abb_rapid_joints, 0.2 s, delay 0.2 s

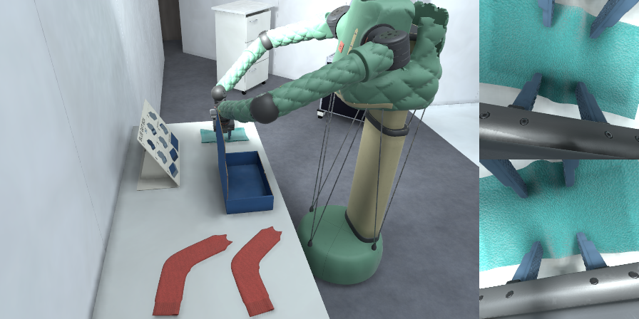R joints 57 55 -88 99 80 -57 -49, 702 -282 20, 0 30 -95, 100 1 0, 53. L joints 72 11 -108 86 76 -51 -11, 700 -194 20, 0 -29 -96, -100 -1 0, 53. Torso joints 850. Base. Camera 880 1547 1013, -13 -83 -55, -99 15 0
T_ROB_R: MoveAbsJ [57.5,54.7,-87.8,98.8,80.1,-56.9,-48.9], vmax, fine, tool0;
T_ROB_R: g_MoveTo 53.4;
T_ROB_L: MoveAbsJ [72.4,11.4,-108.5,85.5,76.2,-50.6,-10.9], vmax, fine, tool0;
T_ROB_L: g_MoveTo 53.2;
Set_torso [849.5];
Set_base [0.0,0.0,0.0];

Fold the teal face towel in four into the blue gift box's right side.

T_ROB_R: MoveAbsJ [57.2,54.5,-87.8,98.4,79.9,-56.7,-48.7], vmax, fine, tool0;
T_ROB_R: g_MoveTo 48.2;
T_ROB_L: MoveAbsJ [72.1,11.4,-108.5,85.0,76.1,-50.4,-11.2], vmax, fine, tool0;
T_ROB_L: g_MoveTo 38.6;
Set_torso [848.4];
